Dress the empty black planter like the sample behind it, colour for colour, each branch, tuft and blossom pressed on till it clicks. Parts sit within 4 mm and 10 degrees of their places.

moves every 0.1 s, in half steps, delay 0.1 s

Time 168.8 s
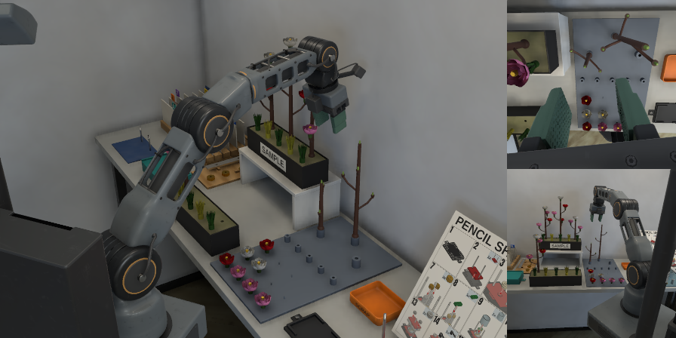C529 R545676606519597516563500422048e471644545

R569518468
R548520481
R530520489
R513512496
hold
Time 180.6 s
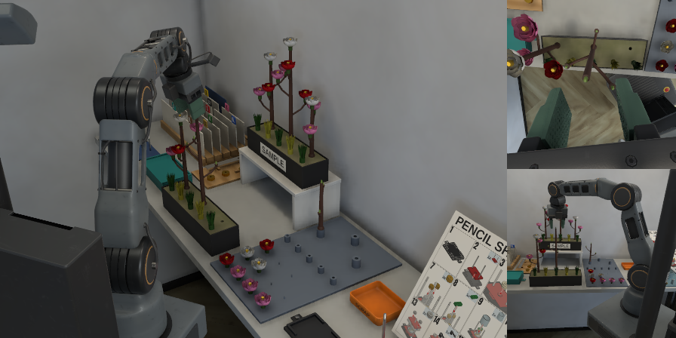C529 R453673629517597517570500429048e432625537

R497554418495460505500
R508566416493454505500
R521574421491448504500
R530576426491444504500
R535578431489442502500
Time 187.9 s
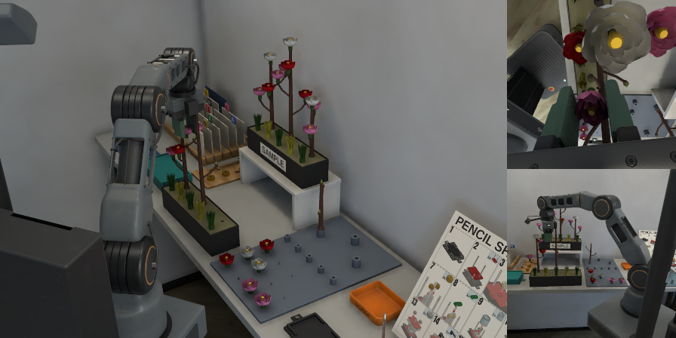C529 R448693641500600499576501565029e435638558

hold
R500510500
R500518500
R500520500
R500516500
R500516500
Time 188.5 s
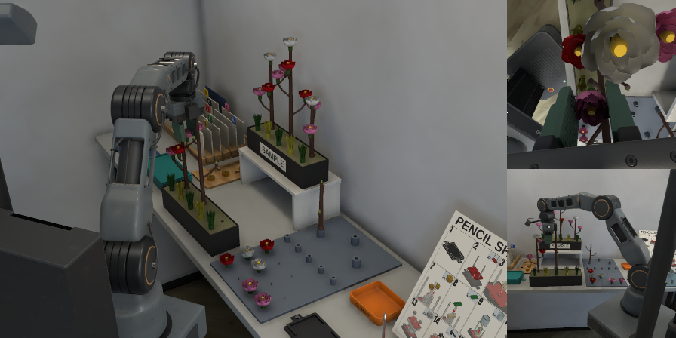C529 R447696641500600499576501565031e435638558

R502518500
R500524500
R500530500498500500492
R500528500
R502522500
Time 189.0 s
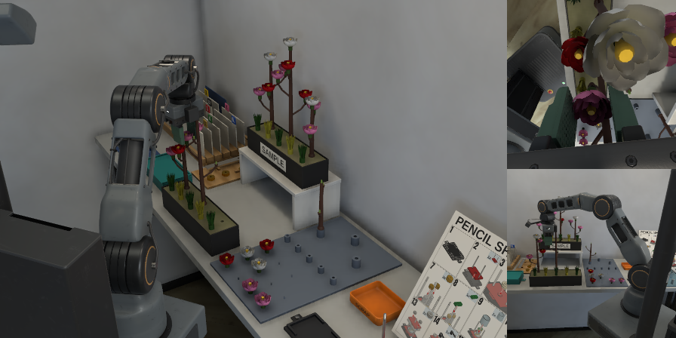C529 R447698641500600500576500565035e435638558

R502508500
R502498500
R500496500
hold
hold
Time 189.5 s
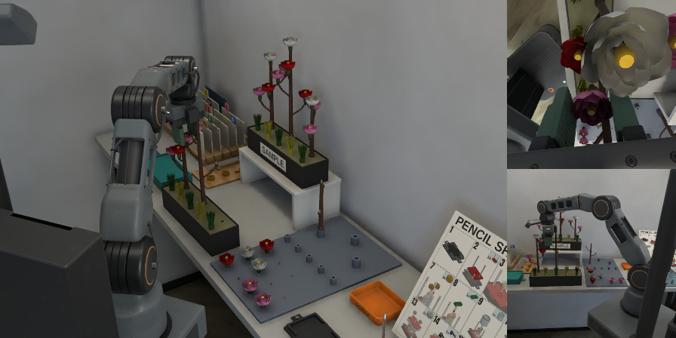C529 R447698641500600499576501565036e435638558

hold
hold
R500500500
hold
hold
hold
R500500500500500500512
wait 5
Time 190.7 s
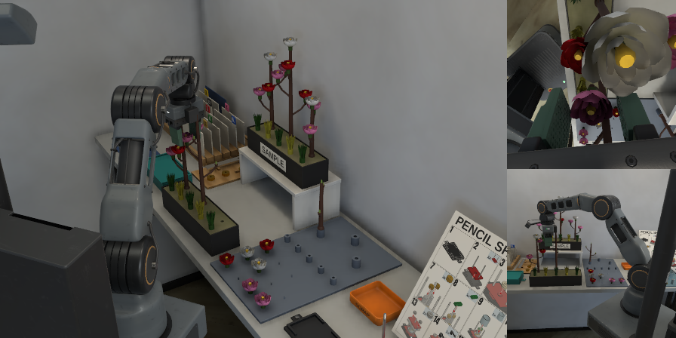C529 R447698641500600499576501565048e435638558

R500490500
R500468500
R502442500502498500500
R502420502502496500500
R506408499502492502500
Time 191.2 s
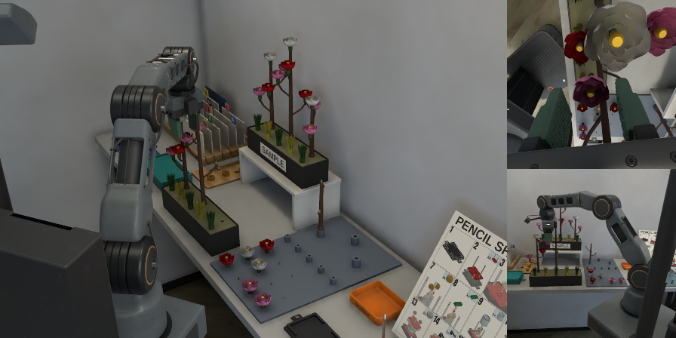C529 R447690641500600500575500566048e435638558

R518410489503488505500
R533422476503486505500
R545444464503486505500
R556470453505484505500
R566496443505482505500
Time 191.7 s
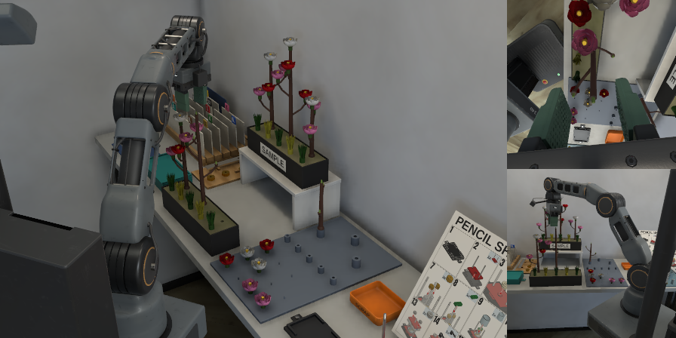C529 R455671636496600502568501574048e438635554

R573518436505478507500
R571542438504476509500
R568558441506474509500
R563568445506474509500
R561574448504472509500
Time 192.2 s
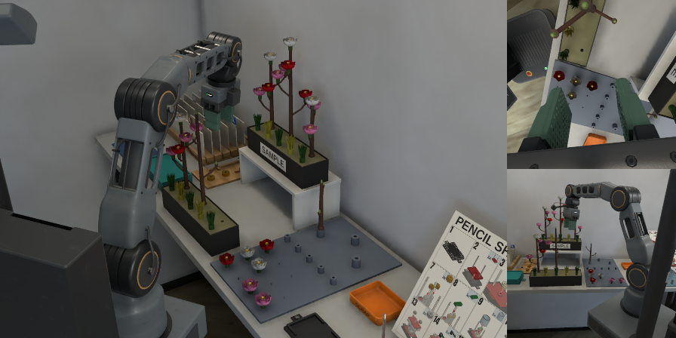C529 R473680621488599507551501586048e442629541

R558580452504472509500
R554584453504472509500
R551588455504474511500
R549590458502474511500
R544592461502474509500
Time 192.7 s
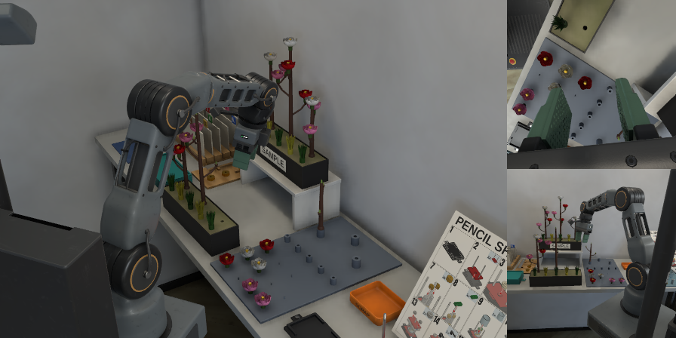C529 R487701608476597506528501596048e449629539

R540594463502476509500
R535598464502478509500
R533600467500480508500
R526600470501482506500
R519596475501486504500
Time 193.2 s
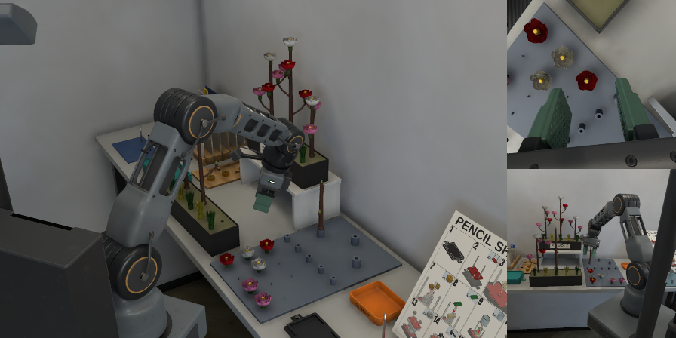C529 R497729598467594502507500600048e463638545

R510584479499490504500
R501568486
R495550493
R494532497
hold
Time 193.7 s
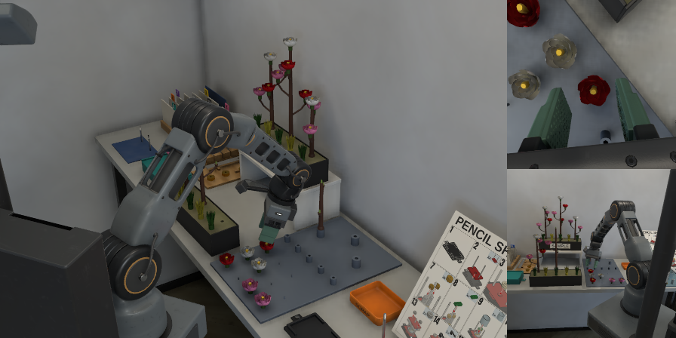C529 R497746595465594500502501600048e468644549

R500502500
hold
hold
R500512500
R498526500
R498536500
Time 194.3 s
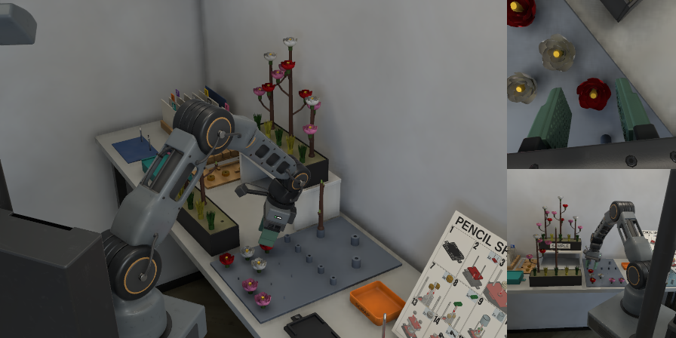C529 R497748595465594500502501600048e469646549

R500536500
R500528500
R500520500
R500510500
hold
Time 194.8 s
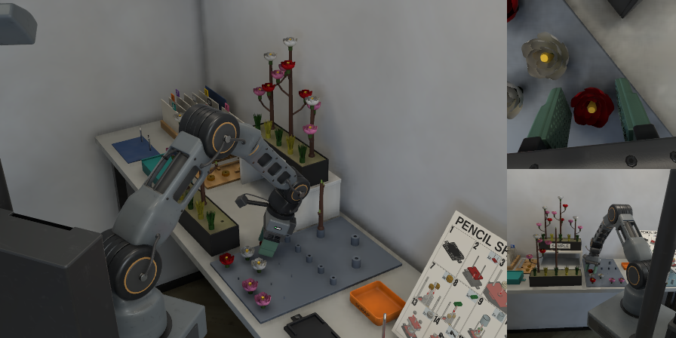C529 R497755595465594500502501600048e471649551

hold
hold
R500500500500500500478
hold
hold
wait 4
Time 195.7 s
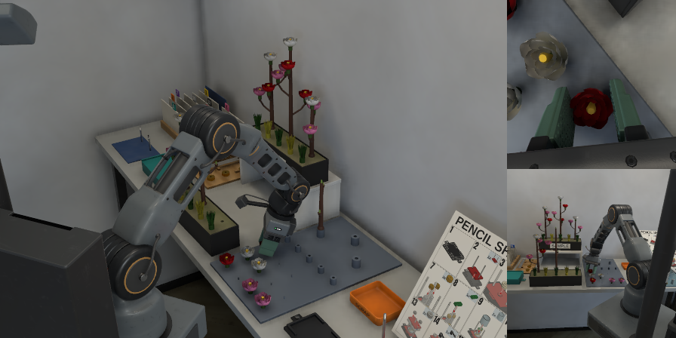C529 R497755595465594500502501600033e471649551

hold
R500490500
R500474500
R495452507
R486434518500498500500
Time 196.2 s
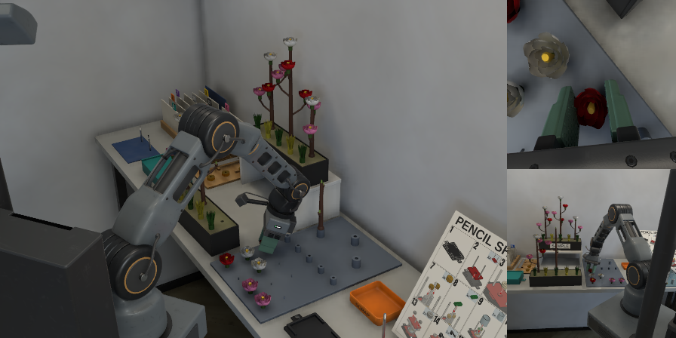C529 R497753595465594500502501600029e470648551

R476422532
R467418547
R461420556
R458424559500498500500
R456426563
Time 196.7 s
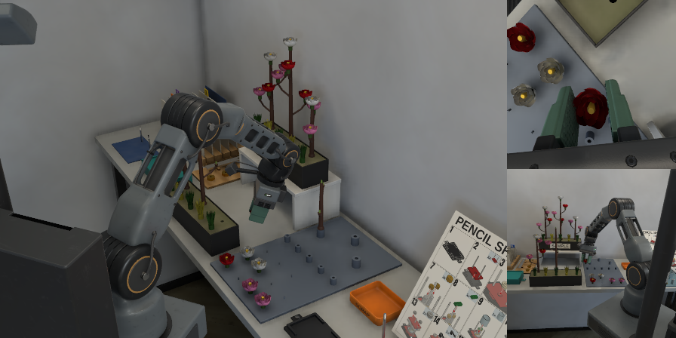C529 R490731605466594500501501600031e460640549

R455428565
R453432566502498502500
R451436566
R449442568500498500500
R449448568
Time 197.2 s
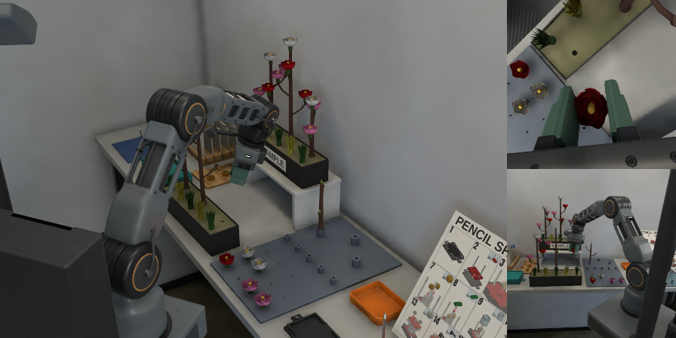C529 R479715621465594500500500600029e455639553

R449460564
R455472557
R465488544
R480504531
R491510517
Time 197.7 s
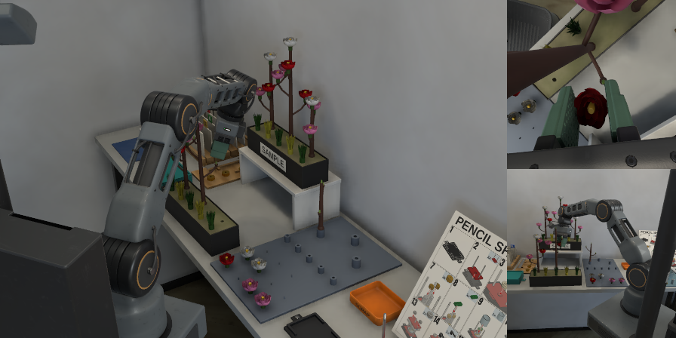C529 R466706637466594499499501600029e450644561

R497506507
hold
hold
hold
R498510500
R498518500
